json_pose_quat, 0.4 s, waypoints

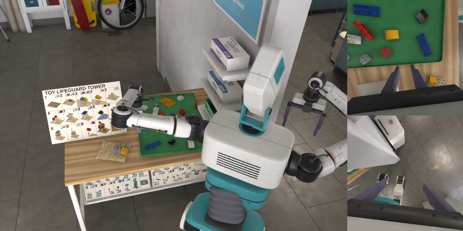R 330 -174 303, 0 0 -100, 0 -100 0, 128. L 190 628 71, -1 -1 -100, -76 -64 1, 39. Base. Camera -895 -132 1246, 69 34 -64, 46 -89 2
{"right": {"position": [0.330, -0.174, 0.303], "rotation": [0.001, -1.000, 0.000, -0.001], "gripper": 0.128}, "left": {"position": [0.190, 0.628, 0.071], "rotation": [0.004, 0.907, -0.421, -0.002], "gripper": 0.039}, "base": [0.000, 0.000, 0.000]}

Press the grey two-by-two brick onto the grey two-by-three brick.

{"left": {"position": [0.341, 0.690, 0.055], "rotation": [0.001, 0.974, -0.226, -0.001]}}
